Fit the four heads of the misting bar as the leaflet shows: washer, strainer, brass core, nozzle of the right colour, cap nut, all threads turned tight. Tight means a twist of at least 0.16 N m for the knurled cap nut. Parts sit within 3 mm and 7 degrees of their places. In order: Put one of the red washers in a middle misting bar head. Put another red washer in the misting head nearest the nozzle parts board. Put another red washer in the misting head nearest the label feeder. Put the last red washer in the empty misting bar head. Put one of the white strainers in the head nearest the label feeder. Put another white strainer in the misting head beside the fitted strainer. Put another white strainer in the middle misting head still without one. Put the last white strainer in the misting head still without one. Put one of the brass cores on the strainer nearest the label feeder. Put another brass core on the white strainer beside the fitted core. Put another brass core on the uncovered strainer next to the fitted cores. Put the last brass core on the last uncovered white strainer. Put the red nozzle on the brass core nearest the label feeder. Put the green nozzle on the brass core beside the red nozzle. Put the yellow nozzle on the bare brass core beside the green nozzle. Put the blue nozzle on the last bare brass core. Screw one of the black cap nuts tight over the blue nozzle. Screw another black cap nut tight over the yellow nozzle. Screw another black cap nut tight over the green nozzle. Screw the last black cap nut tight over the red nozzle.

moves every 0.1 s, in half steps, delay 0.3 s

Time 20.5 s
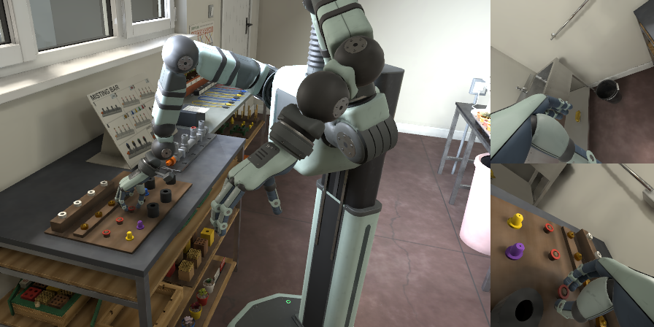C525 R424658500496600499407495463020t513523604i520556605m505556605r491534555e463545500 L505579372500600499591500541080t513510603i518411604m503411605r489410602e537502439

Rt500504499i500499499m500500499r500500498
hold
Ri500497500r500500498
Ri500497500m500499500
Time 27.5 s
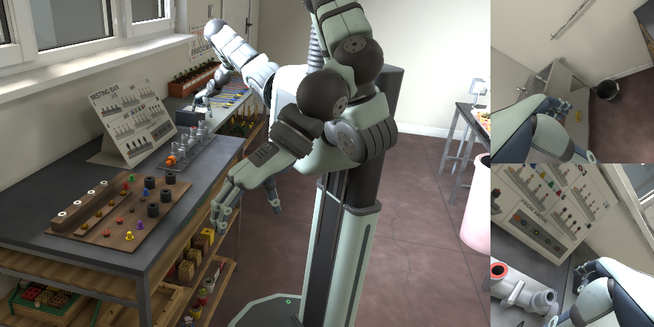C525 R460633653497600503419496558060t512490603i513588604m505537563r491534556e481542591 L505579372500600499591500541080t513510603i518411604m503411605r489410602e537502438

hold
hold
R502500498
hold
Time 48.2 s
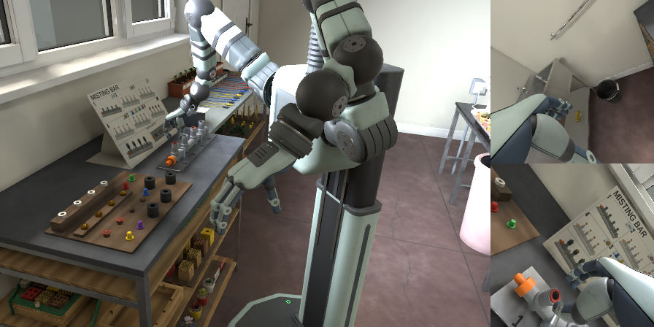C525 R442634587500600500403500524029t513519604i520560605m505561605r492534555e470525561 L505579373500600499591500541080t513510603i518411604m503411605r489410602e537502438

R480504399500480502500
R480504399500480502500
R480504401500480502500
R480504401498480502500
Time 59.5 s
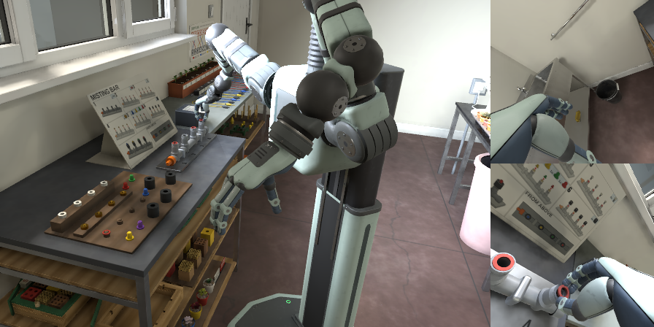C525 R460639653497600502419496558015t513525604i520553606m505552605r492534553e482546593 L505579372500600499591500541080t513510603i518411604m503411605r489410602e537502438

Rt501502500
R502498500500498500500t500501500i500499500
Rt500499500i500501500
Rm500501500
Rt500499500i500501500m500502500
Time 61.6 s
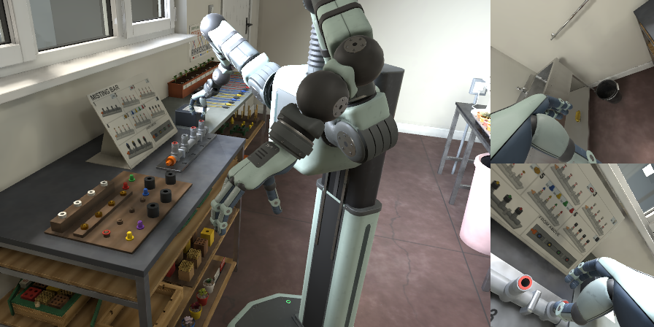C525 R457631640496600503414495550031t513518604i520561605m505561605r492534555e478538586 L505579372500600499591500541080t513510603i518411604m503411605r489410602e537502438

R478502399500480500500
R478500399498480500500
R478500399498482500500
R478502399500482500500
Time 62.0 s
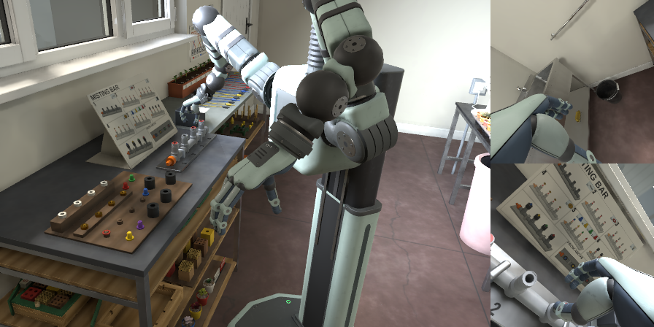C525 R451632618496600502407495537031t513518604i520561605m505561605r492534555e473532576 L505579372500600499591500541080t513510603i518411604m503411605r489410602e537502438

R476502400500482500500
R476502402498482500500
R478504401498480500500
R478504399500480500500
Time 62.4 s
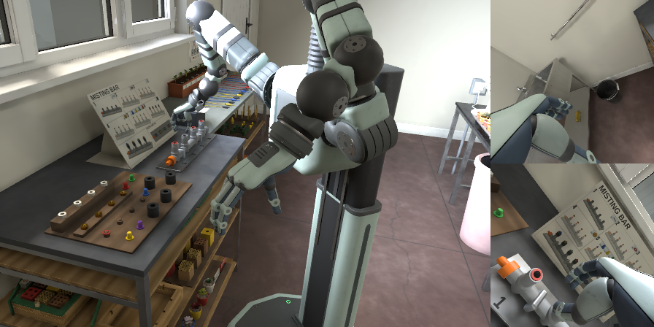C525 R446632595496600502403495524031t513518604i520561605m505561605r492534555e470528566 L505579372500600499591500541080t513510603i518411604m503411605r489410602e537502438

R476504400500482500500
R476506400498482500500
R476508400500482500500
R476508400500482500500
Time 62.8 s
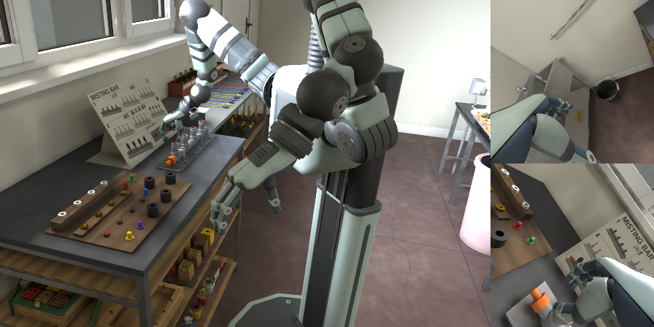C525 R440633573496600501400496509031t513518604i520561605m505561605r492534555e467525554 L505579372500600499591500541080t513510603i518411604m503411605r489410602e537502439

R478510399498482500500
R478510399500482500500
R476510402500480500500
R476508402498480502500
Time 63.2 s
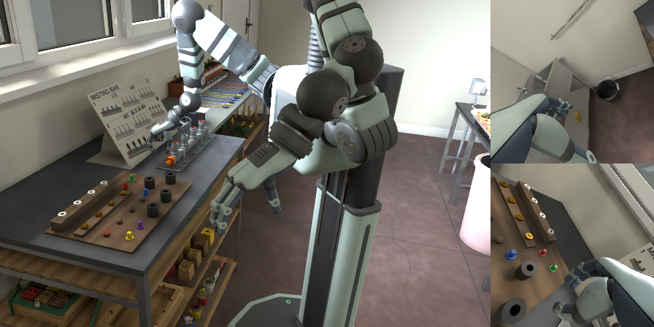C525 R435635551496600500400496495031t513518604i520561605m505561605r492534555e464525537 L505579372500600499591500541080t513510603i518411604m503411605r489410602e537502439

R476508402498482502500
R476510402500482500500
R476510400500482500500
R478512399500482500500e520514446
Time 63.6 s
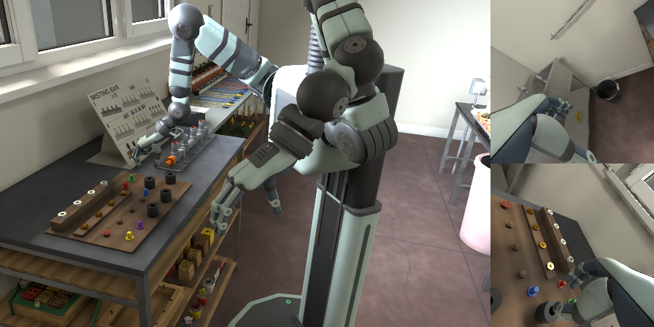C525 R429638528496600499402495481031t513518604i520561605m505561605r492534555e465528518 L505579372500600499591500541080t513510603i518411604m503411605r489410602e537502439

R478512403500482500500e512508471
R476510404500480500500e503506490
R476508404500480500500e499510490
R476508404498482500500e493514493
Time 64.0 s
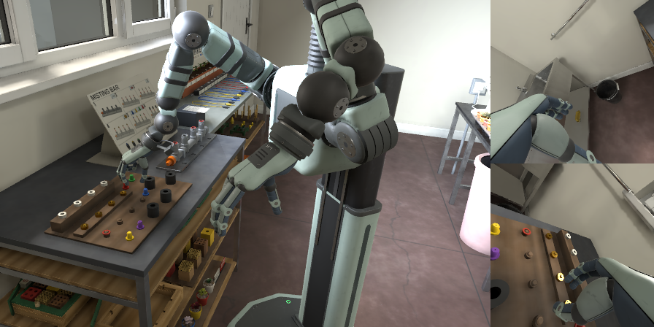C525 R424641506496600499406496467031t513518604i520561605m505561605r492534555e470531503 L505579372500600499591500541080t513510603i518411604m503411605r489410602e537502439

R476510406498482500500e493522489
R479512415500484502500e494528480
R484514427500486502500e491528487
R490522447500490500500e480532502
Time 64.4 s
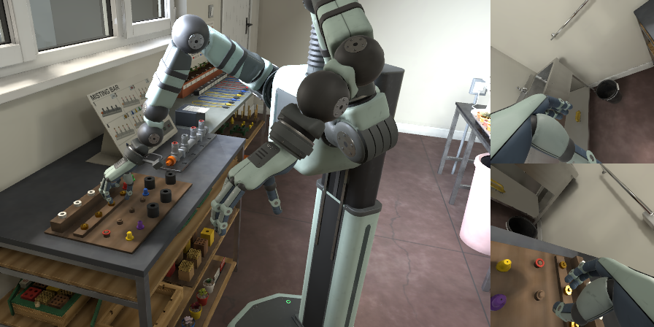C525 R418643484497600498411496454031t513518604i520561605m505561605r492534555e470532500 L505579372500600499591500541080t513510603i518411604m503411605r489410602e537502439

R494530470500494500500
R495526488
R500520496
R502510500
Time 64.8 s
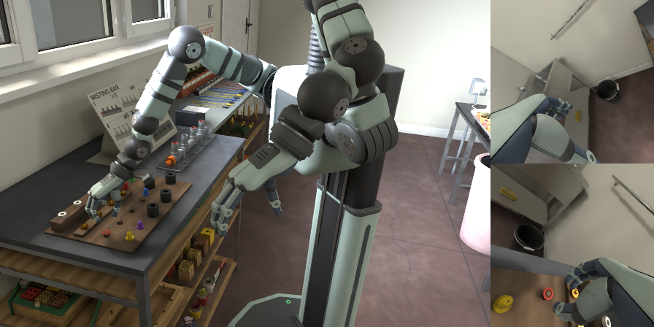C525 R415648469497600498416496446031t513518604i520561605m505561605r492534555e468539498 L505579372500600499591500541080t513510603i518411604m503411605r489410602e537502439

hold
hold
hold
hold
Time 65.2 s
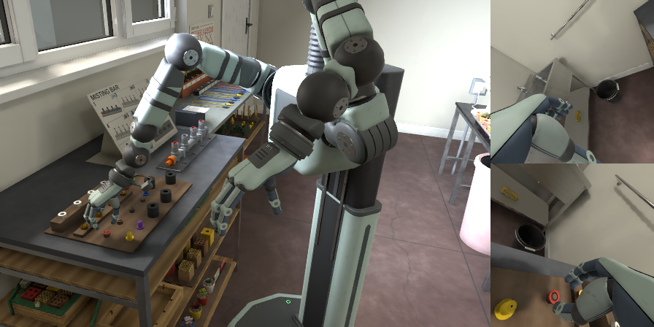C525 R414651468496600498416496445031t513518604i520561605m505561605r492534555e466543497 L505579372500600499591500541080t513510603i518411604m503411605r489410602e537502439

hold
R502500504
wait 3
R500508502
R500516502
R500522502
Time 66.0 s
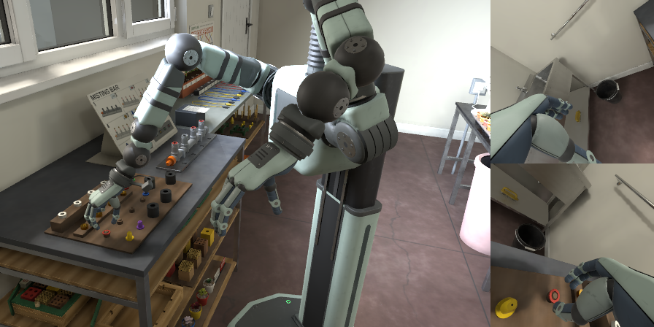C525 R414652468496600498416496445031t513518604i520561605m505561605r492534555e466543498 L505579372500600499591500541080t513510603i518411604m503411605r489410602e537502439

R500524502
R502518502
R502510502
hold
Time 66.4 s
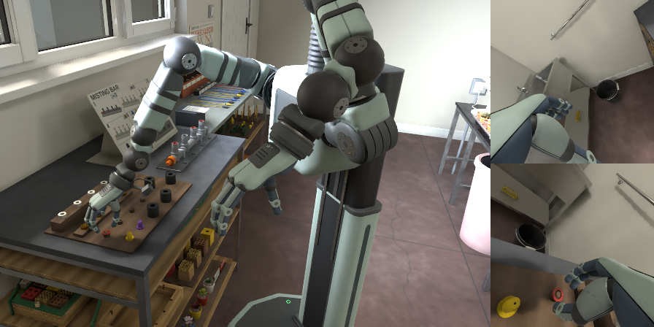C525 R414655468497600498416496445031t513518604i520561605m505561605r492534555e465546497 L505579372500600499591500541080t513510603i518411604m503411605r489410602e537502439

hold
hold
Rt500503500i500497500m500496500
Rt500506500i500493500m500495500
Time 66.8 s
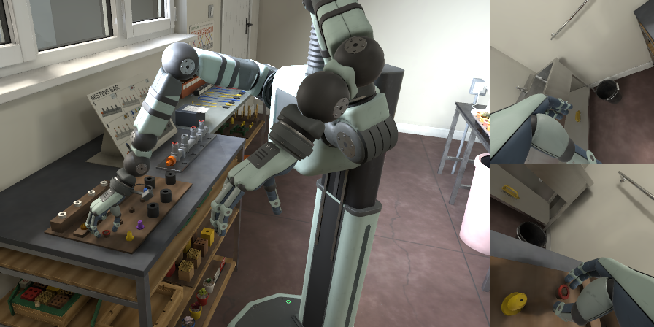C525 R414658468496600498416496445031t513518604i520561605m505561605r492534555e464548497 L505579372500600499591500541080t513510603i518411604m503411605r489410602e537502439

Rt500509500i500490500m500495500
Rt500504500i500495500m500495500
Rt500503500i500496500m500495500
Rt500500499i499499500m500499500
Rt500501499m500500499r500500499
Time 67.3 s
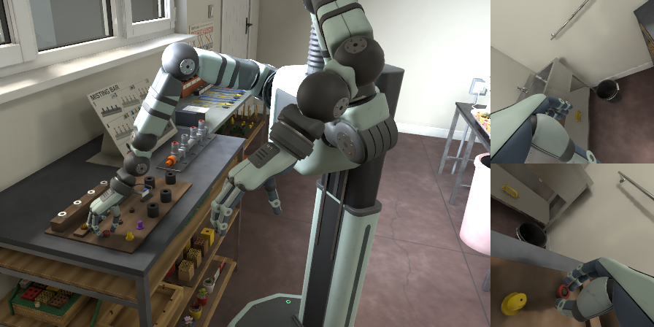C525 R414658468496600498416496445019t513524604i520554605m505556605r492534555e464548497 L505579372500600499591500541080t513510603i518411604m503411605r489410602e537502439

Rt500503499i499497499m500499499r500500498
Rt500503500
Rm500499500r500500498
hold
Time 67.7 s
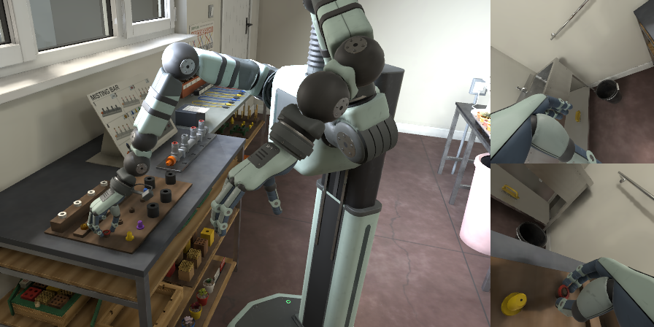C525 R414658468496600498416496445017t513524604i520553606m505554605r492534555e464548497 L505579372500600499591500541080t513510603i518411604m503411605r489410602e537502439

hold
R502498500
R502496500
R500484500
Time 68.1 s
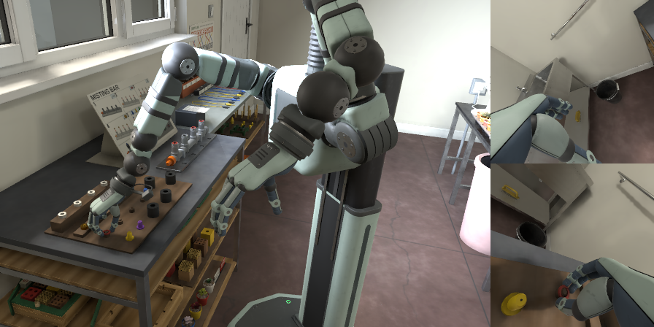C525 R414658468496600498416496445016t512524604i520553605m505553605r492534553e464548497 L505579372500600499591500541080t513510603i518411604m503411605r489410602e537502439

R502470504
R508452519500502500500
R511442539500508500500
R516450569500514500500
R521466593500518500500
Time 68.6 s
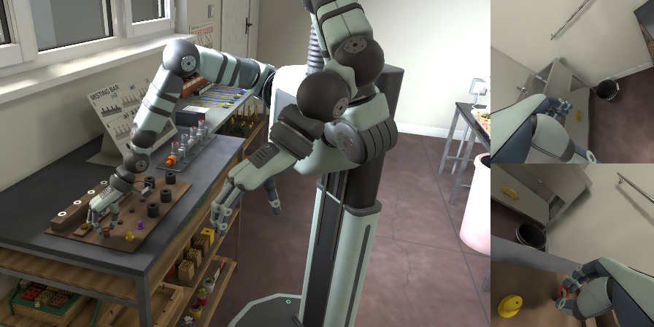C525 R414655468496600498416496445016t512524604i520553605m505553605r492534553e465545497 L505579372500600499591500541080t513510603i518411604m503411605r489410602e537502439

R526474600498520500500
R526476602500520500500
R526476600500520500500
R526476600500522500500
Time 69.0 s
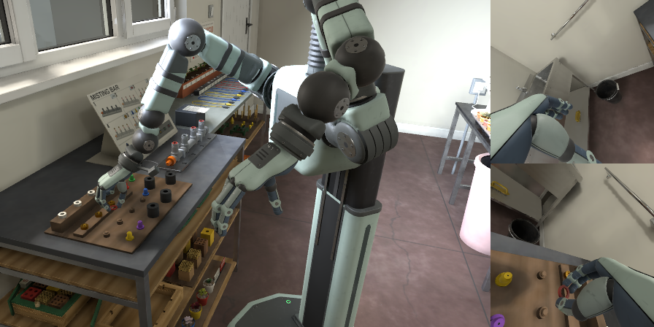C525 R418644482496600499412496453016t512524604i520553605m505553605r492534552e467534503 L505579372500600499591500541080t513510603i518411604m503411605r489410602e537502439

R526476600500520498500
R524476602500520498500
R524476600500520500500
R526478600500520500500
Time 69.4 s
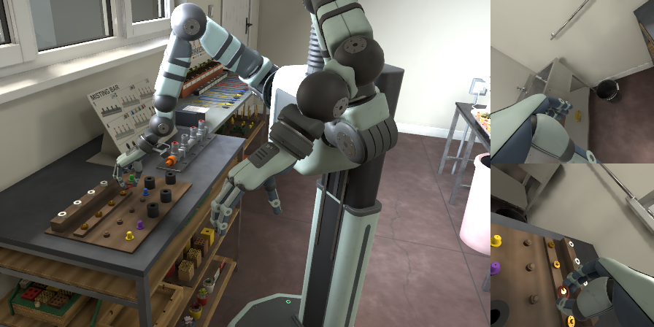C525 R423639505495600499405495468016t512524604i520553605m505553605r492534552e468526514 L505579372500600499591500541080t513510603i518411604m503411605r489410602e537502439

R526480602502520500500
R526482602502520500500
R526484600500522500500
R528486602500522500500
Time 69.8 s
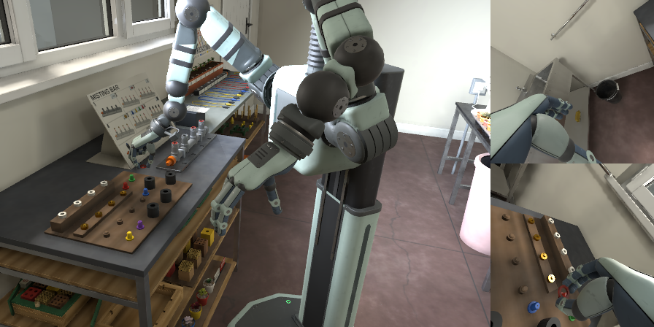C525 R428634527496600499402496483016t512524604i520553605m505553605r492534552e469520530 L505579372500600499591500541080t513510603i518411604m503411605r489410602e537502438

R528488604500520500500
R526492602500520500500
R526492602502522500500
R526492602502522500500e511504533
